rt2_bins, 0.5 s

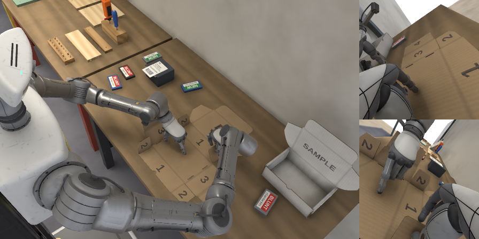R 674 -104 50, 2 15 -99, 12 98 15, 10, tips 17 33 122, 18 70 124, 7 47 80, -11 43 72. L 557 22 17, 1 -1 -100, -28 96 -1, 64, tips 10 5 134, 16 -103 136, 7 -48 71, -11 -45 63. Base. Camera 61 -603 1176, 41 49 -77, 79 -61 3

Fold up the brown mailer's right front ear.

0 55 99 133 126 128 127 229 128 128 128 128 128 128 128 128 128 128 128 128 128 128 128 128 128 128 133 128 132 128 129 124 128 128 128 129 128 129 129 128 128 128
